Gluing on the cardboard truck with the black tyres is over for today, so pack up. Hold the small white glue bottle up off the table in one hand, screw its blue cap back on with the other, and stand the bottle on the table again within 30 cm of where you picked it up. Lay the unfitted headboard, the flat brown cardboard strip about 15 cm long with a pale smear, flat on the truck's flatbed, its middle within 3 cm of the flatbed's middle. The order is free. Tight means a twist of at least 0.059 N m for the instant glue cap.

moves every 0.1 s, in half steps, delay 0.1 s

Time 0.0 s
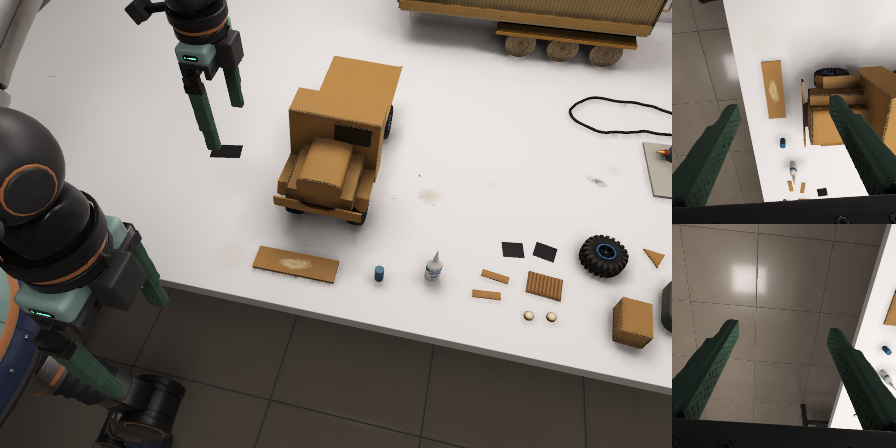C553 R452613301500600500525500597080e407566247 L459625389500600501524499597080e400574429

hold
L502500501498498499500
L507502504495494497500
L517504510489488491500
L527508517482478487500e484532523
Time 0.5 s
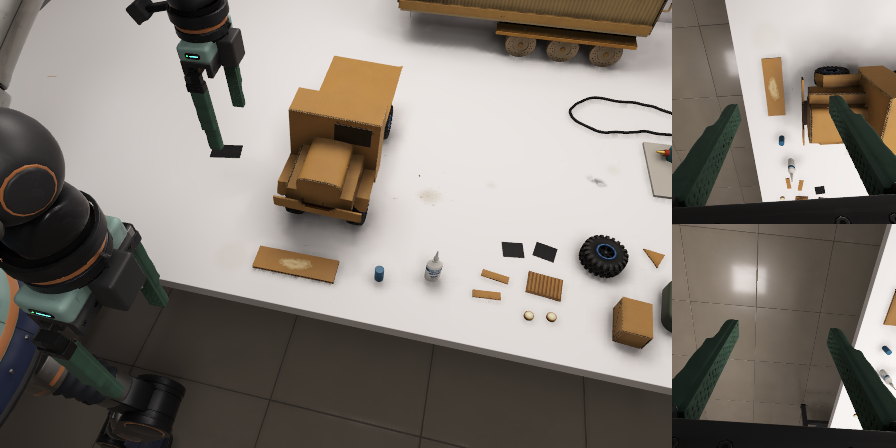C553 R452613301500600500525500597080e407566247 L460625390502600498520501598080e400575430

L540512520475470483500e479542527
L550514519468466480500e479556530
L558518517463462480500e483574532
L566522510459460479500e490584527
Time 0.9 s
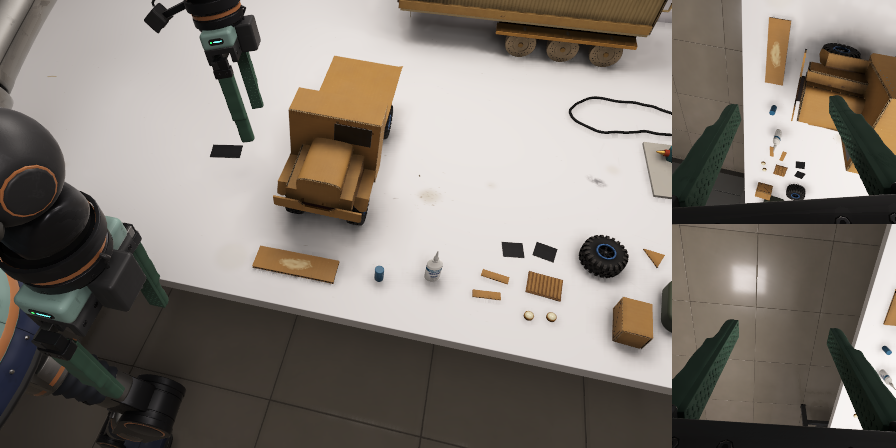C553 R452613301500600500525500597080e407566247 L471629394521595477496525597080e396589438

L572524497456462480500e500588519
L577524482453466481500e513596513
L580520465454472483500e526594500
L581514449455476486500e538586488
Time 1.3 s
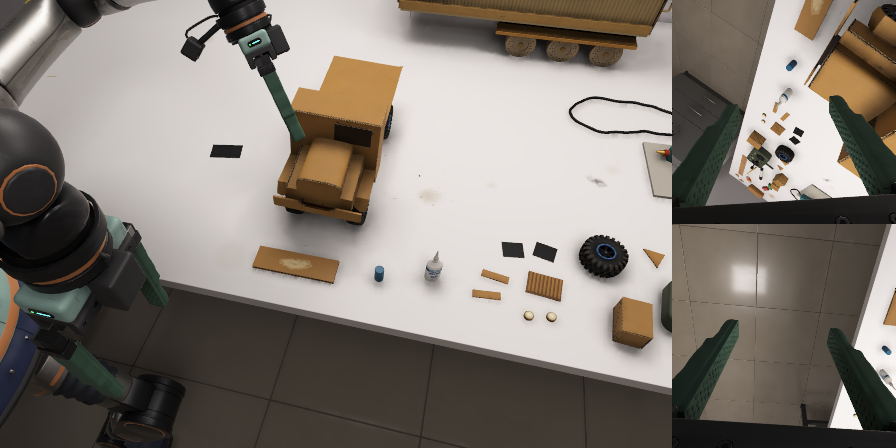C553 R452613301500600500525500597080e407566247 L485633392539581457480553582080e396604440

L575506438460480489500e543572480
L566498430464486490500e543558475
L556492431470490491500e539546475
L544490440476494493500e532532478
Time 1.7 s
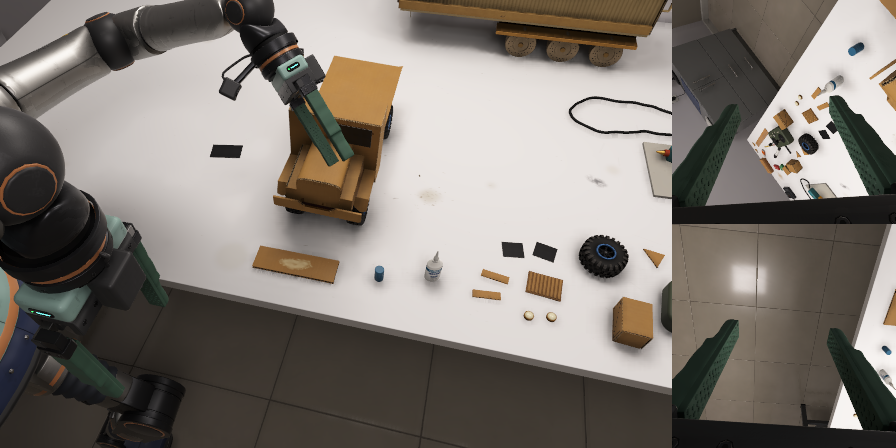C553 R452613301500600500525500597080e407566247 L500635378552562441475576560080e405621436

L530490451483496494500e525520482
L517492468489498498500e517512487
L506496487496500500500e509504494
hold
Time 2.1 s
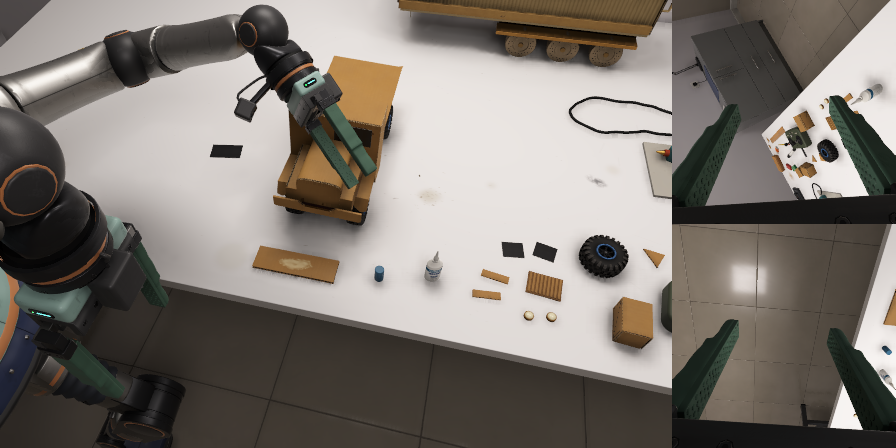C553 R452613301500600500525500597080e407566247 L506632368555554436476583550080e412626432

L500502500
hold
hold
L504508500
L511520497500500500492
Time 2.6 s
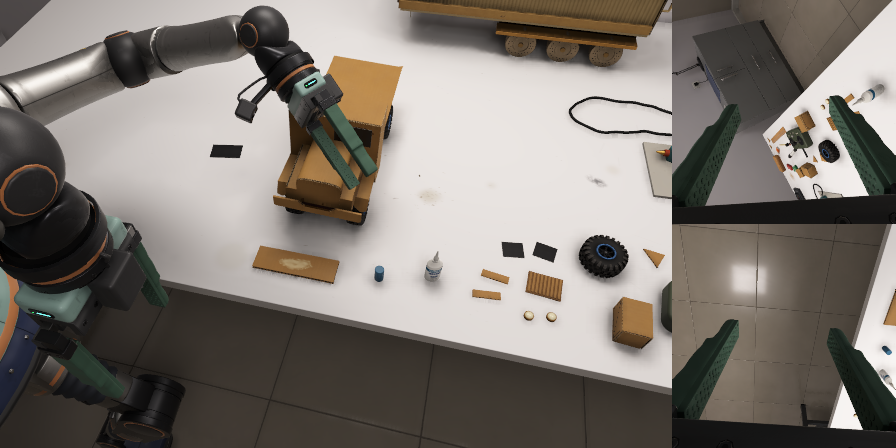C553 R452613301500600500525500597080e407566247 L506633368555554436477583550080e412626432

L521540496514502499500
L529558499534504498492
L533566499548506494500
L532566501554506493496
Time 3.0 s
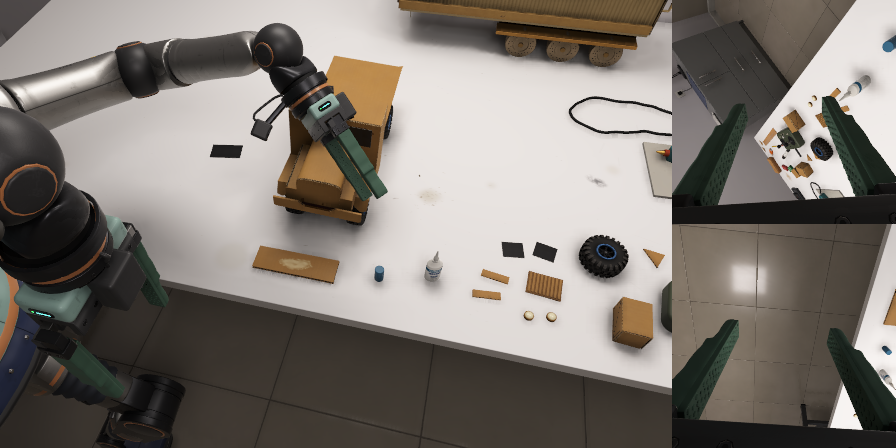C553 R452613301500600500525500597080e407566247 L511643368554563444479574564067e416629428

L531564503558506493500
L530562504561506493495
L530560504559506492500
L532560505557506491494
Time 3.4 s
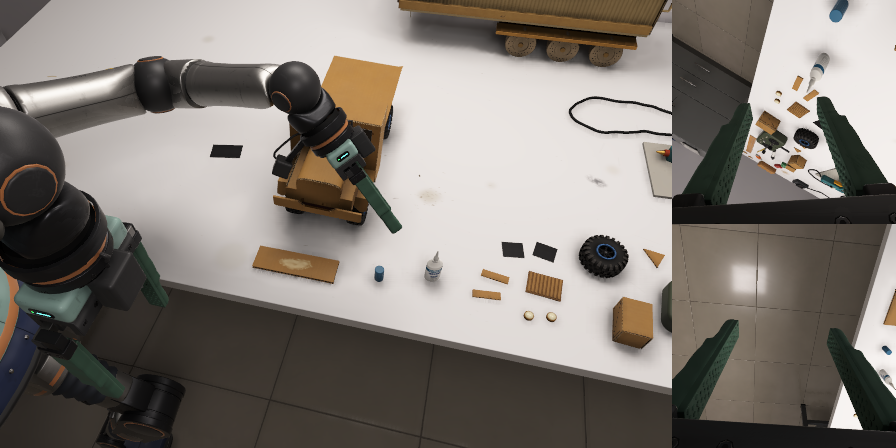C553 R452613301500600500525500597080e407566247 L518656368556578473486541590058e425630420

L535558505556504490500
L535558505550504491500
L528548501535504493500
L519536500517502496500
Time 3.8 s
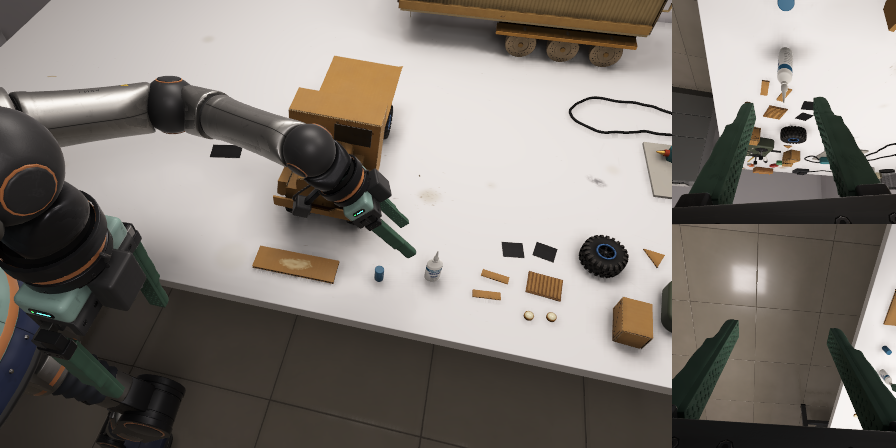C553 R452613301500600500525500597080e407566247 L525669369560580501492505600052e432633411

L510520499507500497500
L504508500503500499497
L501502498500500500497
hold
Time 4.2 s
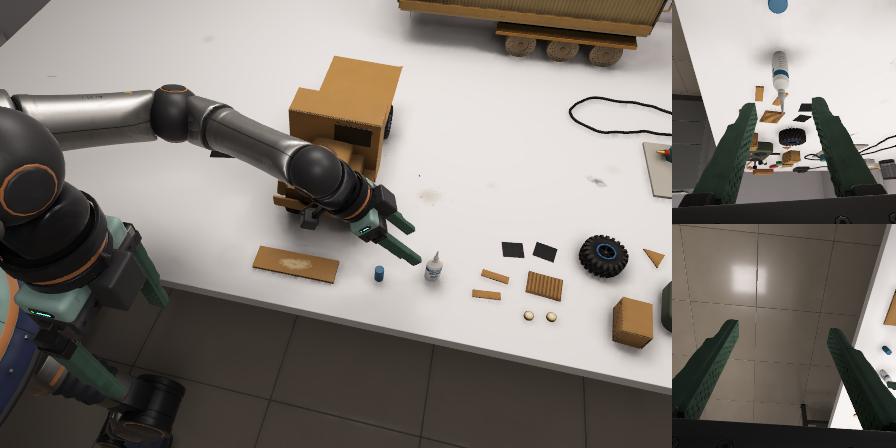C553 R452613301500600500525500597080e407566247 L527673369562579505493499600049e433635408

hold
hold
L506506501
L512516503500500500497
L521528501
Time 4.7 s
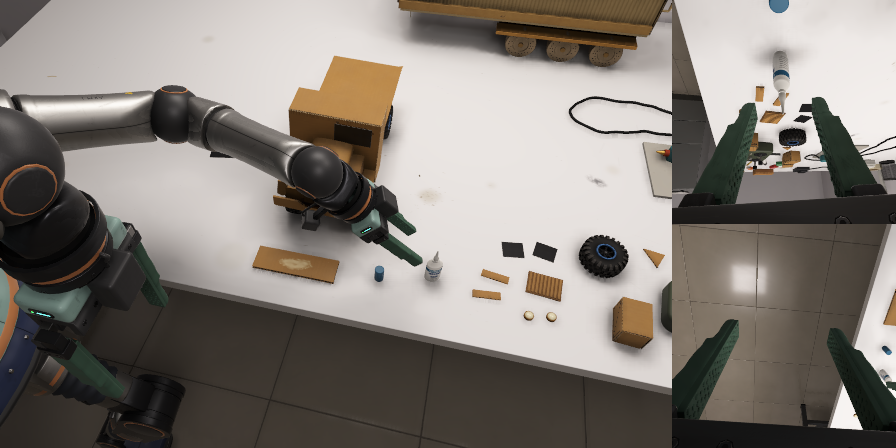C553 R452613301500600500525500597080e407566247 L528673369562579505493500600046e433635407

L525534501
L529538499
L531538500500500500495
L531538500
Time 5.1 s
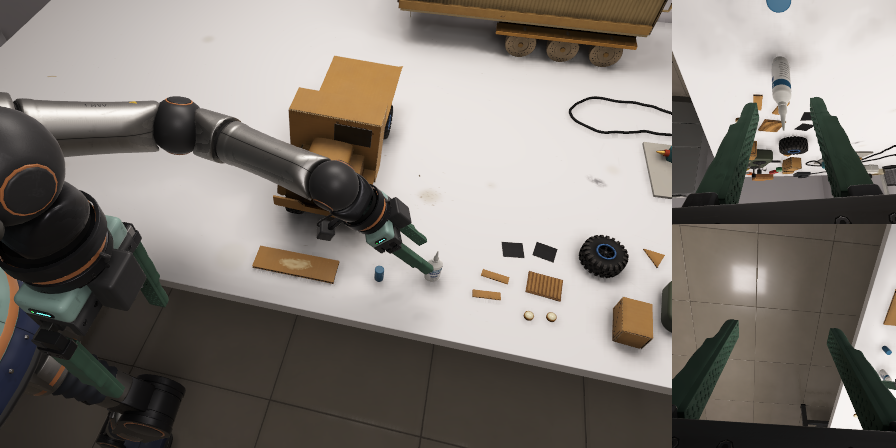C553 R452613301500600500525500597080e407566247 L534681369561579505493500600042e435637403

L528536501498500499500
L521528501
L515518502500500500494
L509508501
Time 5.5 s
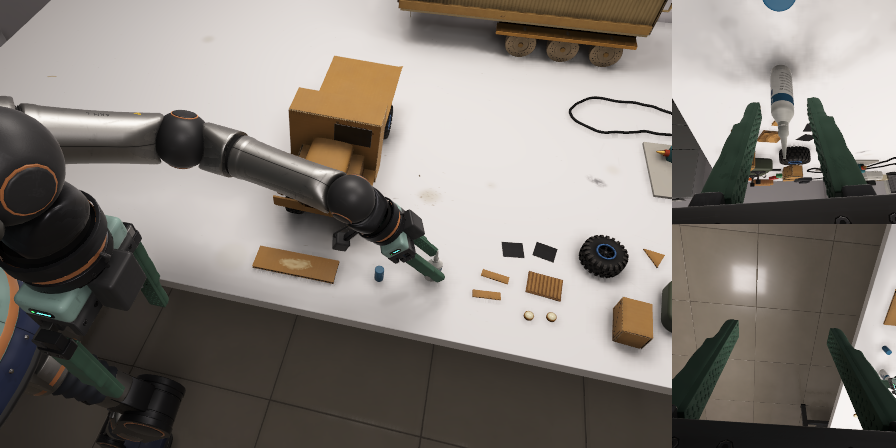C553 R452613301500600500525500597080e407566247 L539688369561579504493500600037e437639397

L503502499500500500494
hold
L500500500500498500494
hold
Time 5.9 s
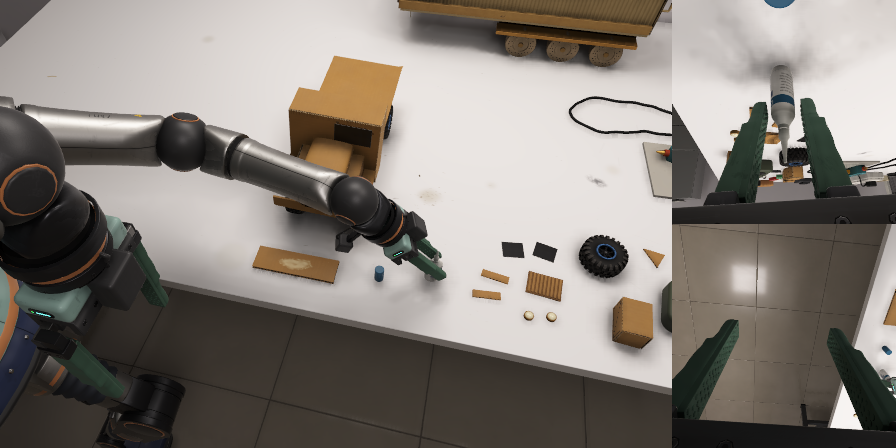C553 R452613301500600500525500597080e407566247 L540689369561579504493500600025e438639396

L500500500500500500494
hold
L500500500500500500494
hold
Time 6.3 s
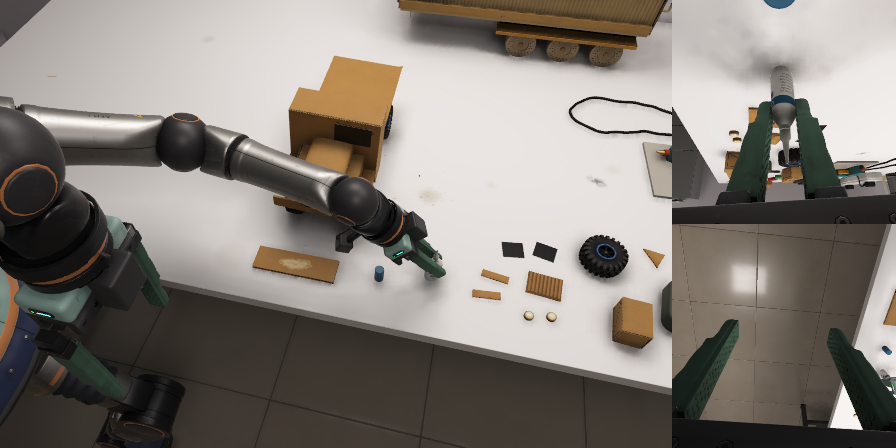C553 R452613301500600500525500597080e407566247 L540689369561579505492500600019e438639396

R502502501 L500498500500500500494
R502510508 L500494500
R506520518500498500496 L500486500
R512536533498494492500 L500476500
R519552545496486483494 L498466499500502500500e503482514
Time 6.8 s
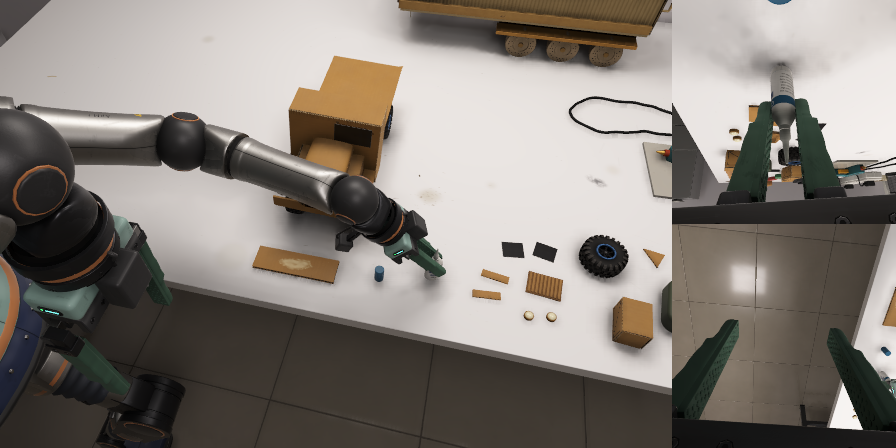C553 R452615303500600500524500597080e408567248 L540688369561579505492500600019e438638396

R525560555495474474497 L491454499500506500500
R529560556496466465496 L481450500500510500500
R528556554500462458500 L461454502500514500500
R525550551503462457500 L444466503500516500500
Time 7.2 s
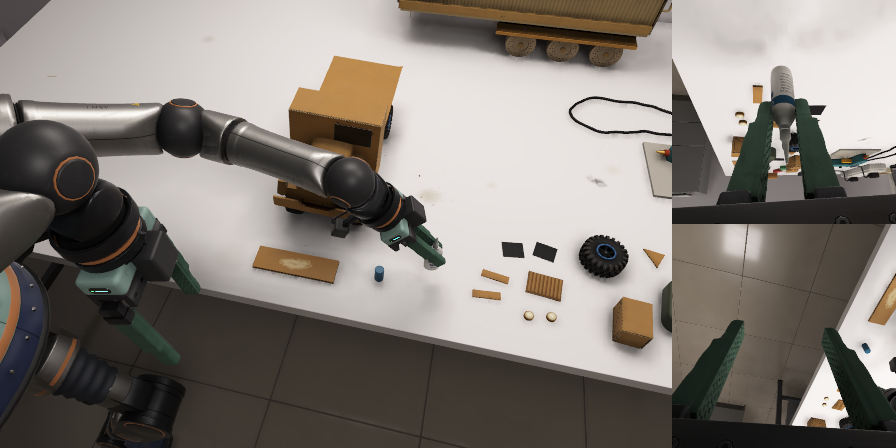C553 R458628314519598498507501600070e410570253 L538678369562579502496500600019e437635401

R525546548505464458500 L438476502500518500500
R525546551507462458496 L433480501499520502500
R525542548511462460500e503504495 L431484502499522502500
R522540549514462462500e506510494 L431488502500524500500
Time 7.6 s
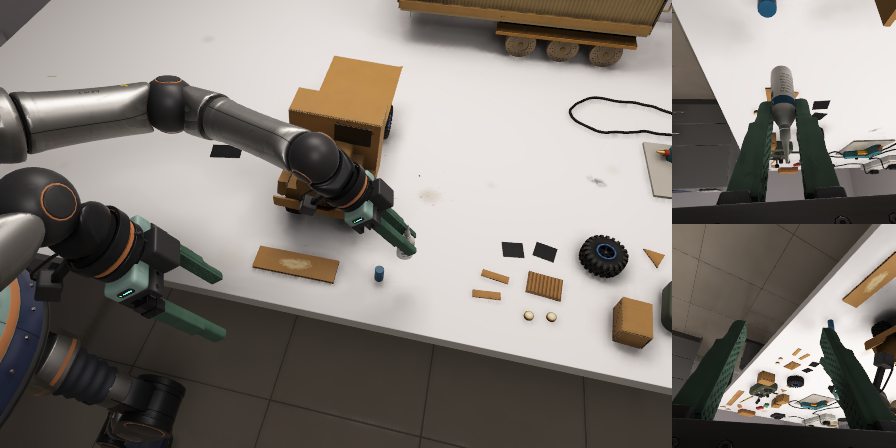C553 R463638325548587510478500598066e411571253 L525672370561579494509500600019e430634414

R519538549517462461500e513524490 L431490502500524500500
R518538551519462462495e523544486 L429492501499522502500
R517536553522462464500e531570477 L431490502499522502500
R515534552523462467500 L432492503500520500500
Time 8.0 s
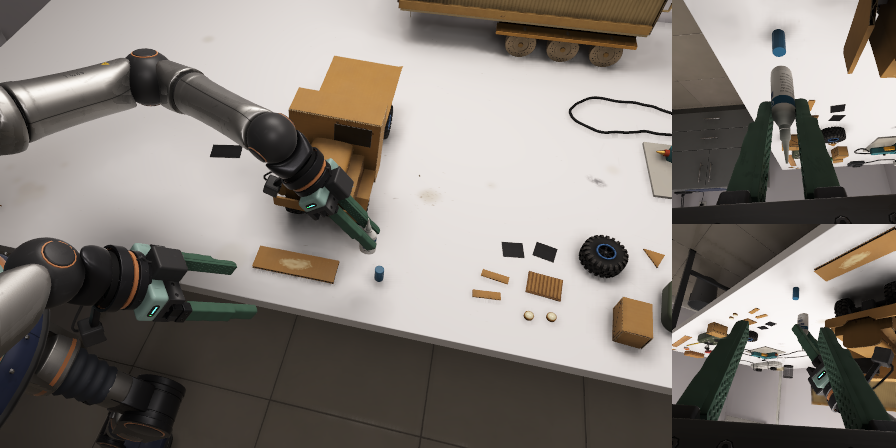C553 R468647336564568536451500587061e414576251 L509669370560579484526500596019e419629426

R510528541520470475500 L448494501500516500500
R508518529516480482500 L465496500500510500500
R507512523511486486500 L474496500499508502500
R505512522510486487497e507580476 L476496501500508500500
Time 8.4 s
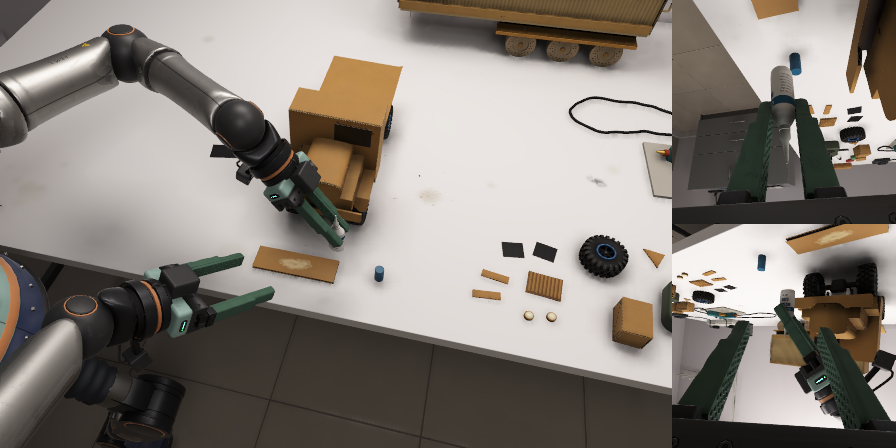C553 R469653345565549558433499575061e419594246 L498668370557579477537500593019e411624433

R503512525512484488500e501634463 L473498502500506500500e487490506
R505514522512484488500e483678463 L474498500500506500500e483478513
R511518521515486488500e465680481 L473498502500506500500e480474514
R511522521516486486500e458644500 L473494502500506500500
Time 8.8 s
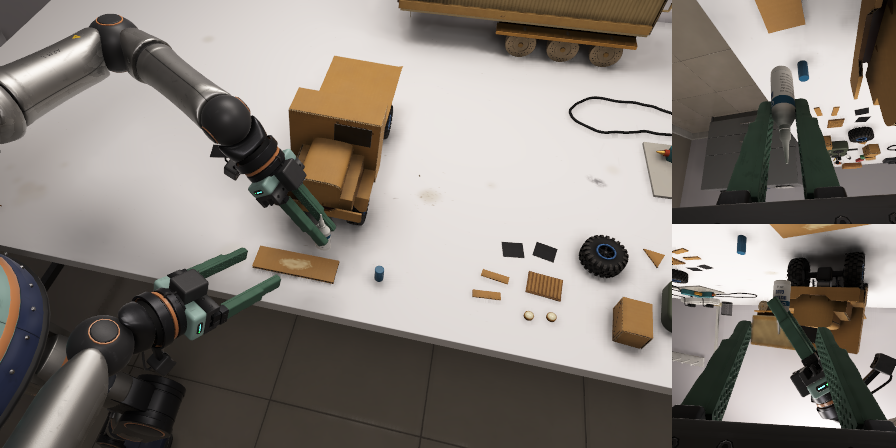C553 R470656350561539569425499566058e419620240 L492667371556579474542500591019e407620436

R508524526516484486500e462604512 L471498501499506502500
R508524529516482486495e471568520 L471496501500506500500
R508534540519480488500e478554536 L467496503500506500500
R508542547520478486497e484542549 L467496503
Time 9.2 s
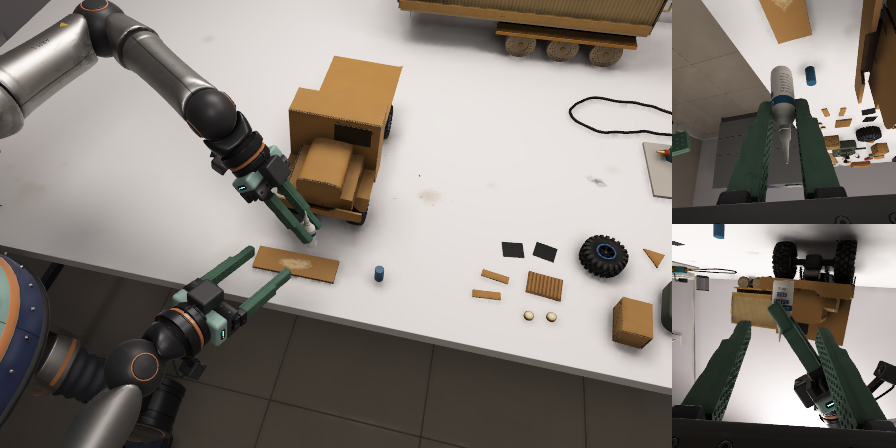C553 R472662355555525580418500557055e411644242 L486666371555579471546500589019e402615438

R508538540512486491500 L473498502
R506524525505496496500 L483498501
R503512514
hold
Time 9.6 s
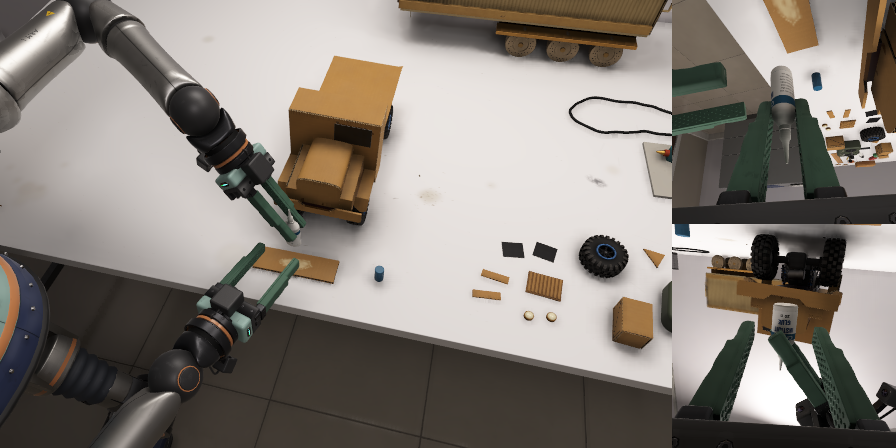C553 R474669363548514587412500548052e409650251 L480666371554579470548500588019e398610440

hold
hold
R505502510500500500497 L500500500
R512502522502500501494
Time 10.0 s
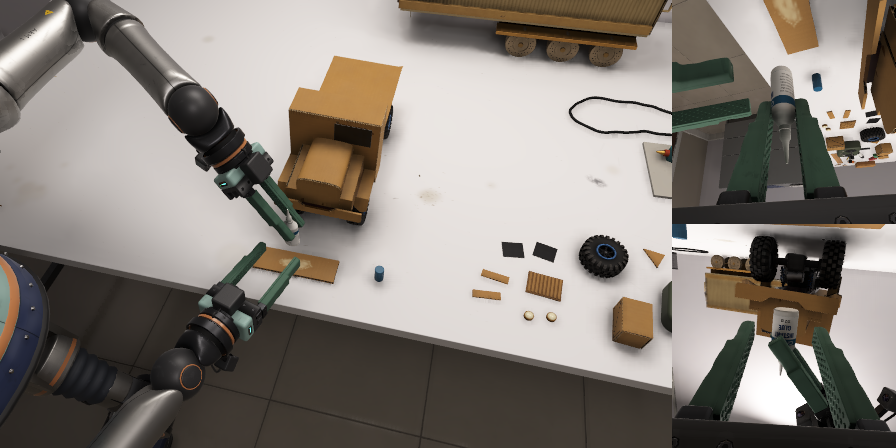C553 R474670364548514587412500548051e409650252 L480666371554579470548501588019e398610440

R517504537501500503496
R520506543499500502496
R518504539
R515502528
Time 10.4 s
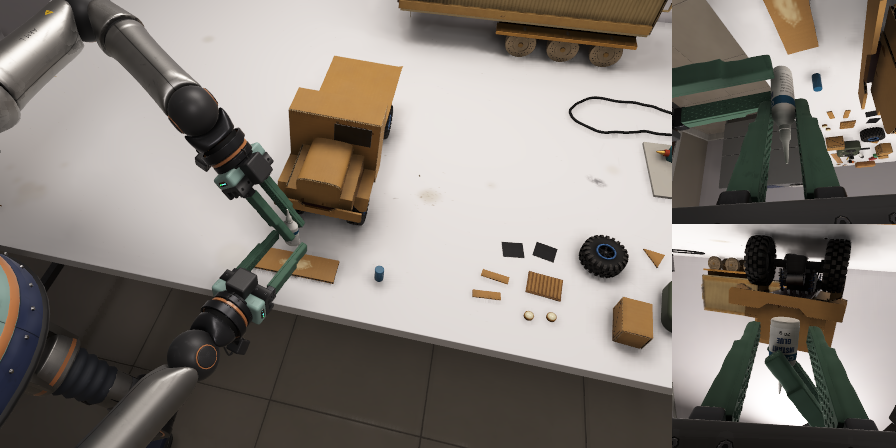C553 R478671372547514587412500548042e411648261 L480666371554579470548501588019e398610440

R508502514
hold
R500500500
R500500500500500500494
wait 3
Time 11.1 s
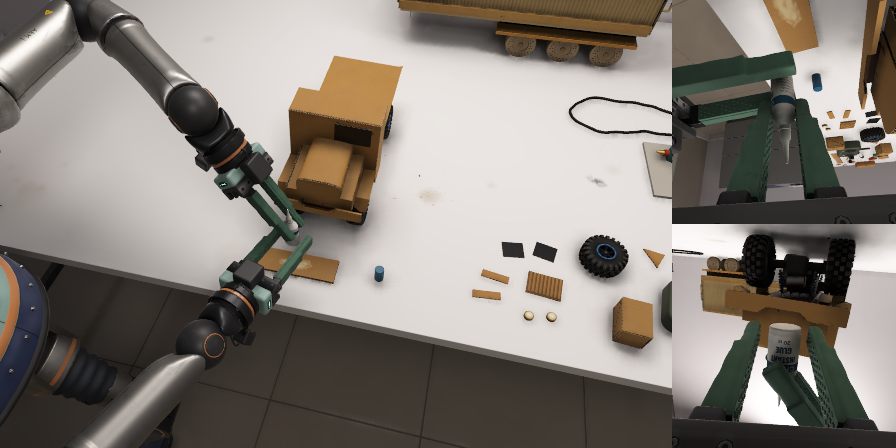C553 R480671375547514587412500548042e411646266 L480666371554579470548501588019e398610440

hold
R500500500500500500494
hold
R500500500500500500494
